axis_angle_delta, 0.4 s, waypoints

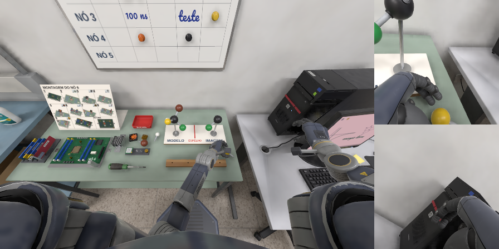R 433 -518 1023, 51 -23 -83, 83 -14 54, 53, tips 15 13 124, 24 81 125, 6 81 125, -10 41 66, -21 39 59. L 426 -233 836, 1 -71 -71, -100 -5 3, 46, tips 15 -17 124, 24 -78 125, 6 -78 125, -10 -40 66, -21 -40 59. Base. Head 0 53. Camera 106 -4 1513, 61 0 -80, 0 -100 0

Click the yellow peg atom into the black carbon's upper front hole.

right position: 0.0 0.0 0.0; gripper: 5.3; index: 0.0 0.0 0.0; ring: 0.0 0.0 -0.1; little: 0.0 0.0 0.0
left position: 0.0 -0.3 -1.2; rotation: 0.71 -0.21 0.67 0.2; gripper: 4.7; thumb: 0.0 0.1 0.0; index: 0.0 0.0 0.0; middle: 0.0 0.1 0.0; little: 0.0 0.0 0.0
base: 0.0 0.0 0.0
